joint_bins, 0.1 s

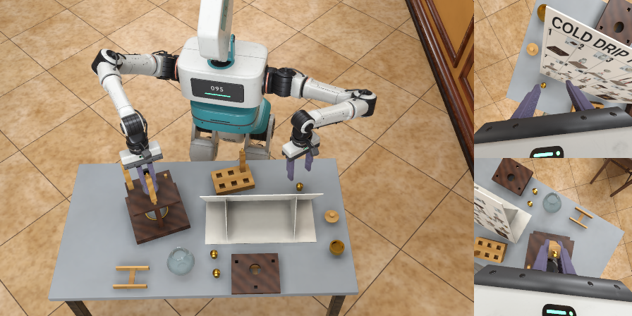R joints 132 23 -126 76 -51 71 5, 574 -135 281, 22 14 -96, 56 -83 1, 19. L joints 110 76 -87 120 -78 106 91, 361 351 218, 4 4 -100, 70 -71 0, 67. Torso joints 249. Base. Camera 1436 384 1655, -60 -15 -79, -21 98 -2

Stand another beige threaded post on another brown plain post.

128 128 128 129 127 127 129 0 128 128 128 128 128 128 128 134 128 128 128 128
